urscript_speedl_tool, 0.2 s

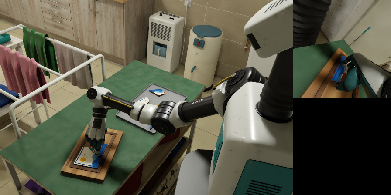R -159 866 777, -2 100 -7, -13 -7 -99, 37, tips 15 11 124, 15 81 125, 7 45 63, -10 42 56, -22 42 51. Base. Camera 909, 3 60 80, 100 -4 0

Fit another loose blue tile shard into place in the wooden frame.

speedl(in_tool([-0.001, 0.000, 0.007, 0.00, 0.00, 0.00]), a=5)
rq_move(198)
set_thumb([0.000, 0.000, 0.000])
set_index([0.000, 0.000, 0.000])
set_middle([0.000, 0.000, 0.000])
set_ring([0.000, 0.000, 0.000])
set_little([0.000, 0.000, 0.000])
set_base([0.000, 0.000, 0.00])
